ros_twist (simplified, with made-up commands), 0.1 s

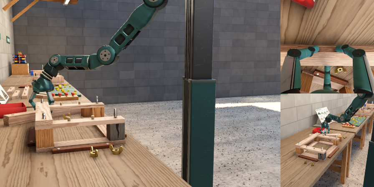R 622 -84 43, 0 1 -100, -95 -31 0, 60, tips 0 -35 151, 30 17 151, -40 23 152. Base. Camera 173 1365 306, -2 -99 -13, -100 2 0

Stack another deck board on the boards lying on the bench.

twist: {linear: {x: 0.000, y: -0.003, z: 0.002}, angular: {x: 0.00, y: 0.00, z: 0.00}}
gripper: {position: 0.060}
thumb: {thumb_x: 0.000, thumb_y: -0.080, thumb_z: 0.010}
index: {index_x: 0.085, index_y: 0.050, index_z: 0.015}
middle: {middle_x: -0.095, middle_y: 0.050, middle_z: 0.020}
cmd_vel: {linear: {x: 0.000, y: 0.000}, angular: {z: 0.00}}
